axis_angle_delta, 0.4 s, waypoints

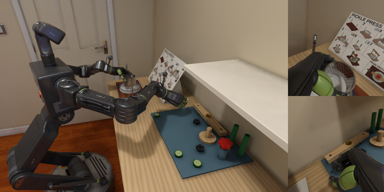R 617 -431 83, 73 20 -66, 26 -96 -1, 19, tips 15 30 125, 21 64 125, 4 64 125, -13 64 121, -28 66 109. L 507 -12 118, 42 -69 -59, -85 -52 1, 86, tips 14 3 124, 21 -97 125, 4 -97 126, -13 -94 122, -28 -93 108. Base. Camera -113 -1014 637, 52 69 -50, 79 -61 -1

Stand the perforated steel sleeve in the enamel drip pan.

right position: 0.3 -0.8 -0.2; rotation: 0.27 -0.82 -0.51 1.5; gripper: 1.9; thumb: 0.0 -0.1 -0.1; index: 0.0 0.0 0.0; middle: 0.0 0.0 0.0; little: 0.0 -0.1 0.0
left position: -0.1 0.1 -0.8; rotation: 0.39 0.92 0.07 0.1; gripper: 7.1; thumb: 0.1 -2.2 0.1; index: 0.0 1.5 0.2; middle: -0.1 0.6 0.0; ring: 0.0 0.3 0.0
base: 0.0 0.0 0.0
